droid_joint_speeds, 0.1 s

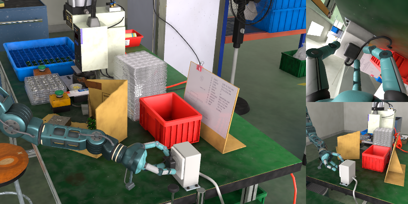R joints 27 35 48 -65 -20 -34, 716 -304 82, 94 -7 -34, 7 100 0, 57, tips 0 -56 153, 23 13 153, -24 14 153. Torso joints 657. Camera 142 -1334 885, 40 80 -44, 90 -44 3

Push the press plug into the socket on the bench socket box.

[0.00, 0.00, 0.01, 0.01, 0.00, -0.01, 0.65, 0.000, 0.000, 0.000, 0.000, 0.000, 0.000, 0.000, 0.000, 0.000, 0.000]
